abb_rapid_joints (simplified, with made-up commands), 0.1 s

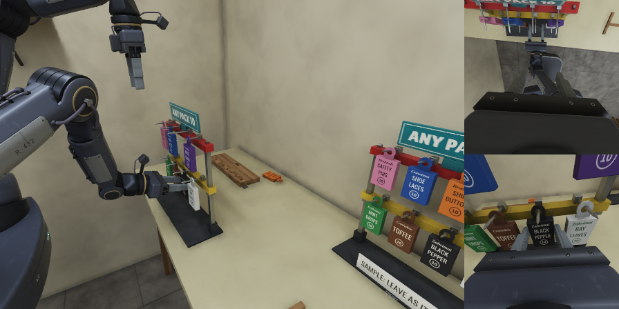R joints -45 82 -1 89 -130 66 -27, 551 157 152, 96 6 -28, 5 -100 -2, 51. L joints -14 23 21 70 -25 100 32, 452 120 497, 0 0 -100, 0 -100 0, 60. Torso joints 575. Base. Camera 346 -573 559, 45 81 -38, 87 -49 -2
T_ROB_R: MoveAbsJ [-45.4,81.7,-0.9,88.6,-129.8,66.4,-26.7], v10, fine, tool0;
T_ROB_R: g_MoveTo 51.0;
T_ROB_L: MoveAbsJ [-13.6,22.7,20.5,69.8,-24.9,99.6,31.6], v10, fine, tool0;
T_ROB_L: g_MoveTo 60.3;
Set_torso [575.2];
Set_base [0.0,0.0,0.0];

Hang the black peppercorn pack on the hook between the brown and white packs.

T_ROB_R: MoveAbsJ [-45.4,81.7,-0.9,88.7,-129.8,66.5,-26.6], v10, fine, tool0;
T_ROB_R: g_MoveTo 44.7;
Set_base [-0.1,-0.1,0.0];
